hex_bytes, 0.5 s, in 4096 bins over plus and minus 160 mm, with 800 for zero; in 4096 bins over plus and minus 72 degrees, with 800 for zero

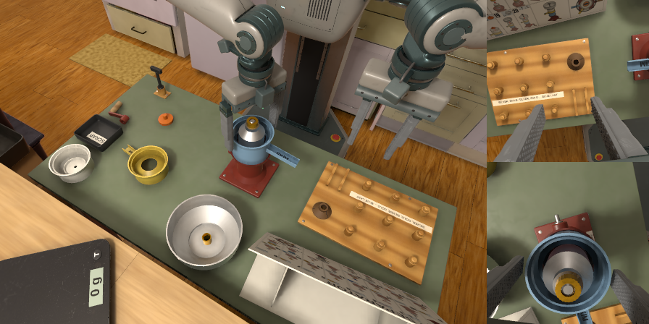R 28 553 479, 0 100 0, 82 0 57, 119. L 260 470 380, 0 100 0, -87 0 49, 63. Base. Camera 716, 1 82 58, 100 -2 0

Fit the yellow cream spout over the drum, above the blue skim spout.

84778B4F780080080012F80080080080080080082D800800800
